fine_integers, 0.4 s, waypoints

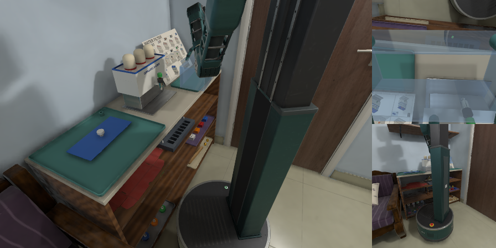R 42 -439 1003, 0 0 -100, 84 54 0, 148, tips 0 -88 149, 73 42 151, -87 50 142. Base. Camera 250 537 1362, -8 -79 -61, -99 11 -2
4155,-43918,100321,15033,27563,-42,14780,0,-8792,14858,7337,4236,15095,-8681,5012,14243,0,0,0

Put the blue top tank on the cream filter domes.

4080,-43915,100409,15019,27530,-47,14780,0,-8548,14944,6193,3599,15549,-7265,4181,14980,1,0,1440
